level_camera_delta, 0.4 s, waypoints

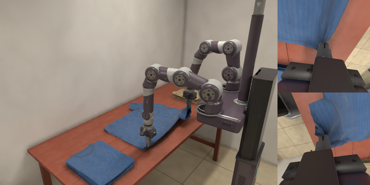R 383 737 1517, 0 100 0, -72 0 69, 2. L 48 843 1174, 1 100 0, 79 -1 -61, 2. Base. Camera 1690, -1 38 93, 100 2 0

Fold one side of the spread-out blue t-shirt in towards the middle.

R464475526500512500498 L491490506500499500498 B500500500
